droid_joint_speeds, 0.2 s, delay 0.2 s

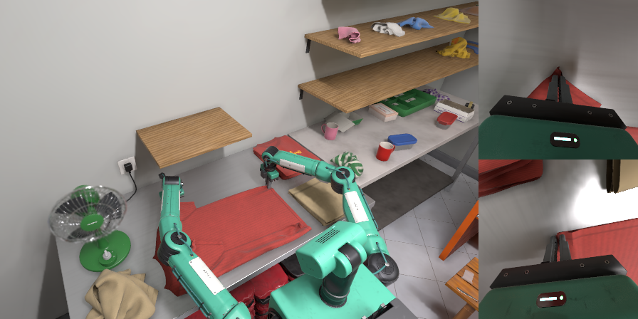R joints 104 26 -111 57 -71 85 -62, 767 -256 864, -1 0 -100, -100 1 1, 6. L joints 102 17 -115 40 -74 63 -159, 890 248 867, 39 0 -92, -1 -100 0, 3. Torso joints 459. Base. Camera -213 467 1974, 69 -38 -61, -48 -88 1

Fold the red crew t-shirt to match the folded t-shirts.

[0.04, 0.04, 0.00, 0.09, -0.01, -0.01, 0.04, 0.93, 0.17, 0.10, -0.21, 0.30, 0.09, -0.13, 0.15, 0.99, -0.003, 0.000, 0.000, 0.00]
